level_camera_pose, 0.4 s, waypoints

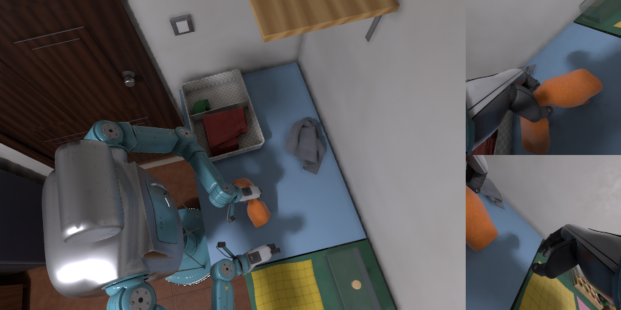R 48 1110 52, 33 94 11, 89 -35 30, 26, tips 15 26 124, 21 67 125, 4 68 125. L -8 1145 259, 0 100 0, -92 0 -38, 16, tips 14 -31 123, 22 -62 125, 4 -64 125. Base. Camera 2044, -7 93 37, 100 7 0
R512778263533594511589465530026t500500500i500500500m500500500 L498786315500600500408500462016t500500500i500500500m500500500 B500500500

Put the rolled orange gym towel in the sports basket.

R512778263533594511589465530027i500501500 L498783315500600500407500462002t503477491i499516494m500509496
